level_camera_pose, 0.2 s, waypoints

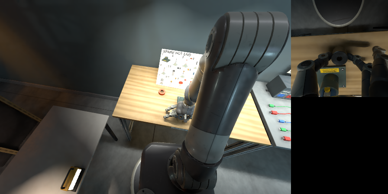R 250 761 362, 0 100 0, -95 0 30, 42, tips 0 -34 175, 30 105 172, 0 32 178, -30 105 172. Base. Head 4 55. Camera 1606, 0 82 58, 100 0 0
R562690341500600500405500530042t500500500i500500500m500500500r500500500 B500500500 E500500

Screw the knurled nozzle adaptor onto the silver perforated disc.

R563683341501600500403501524027t500518494i500498501m500473490r500496502
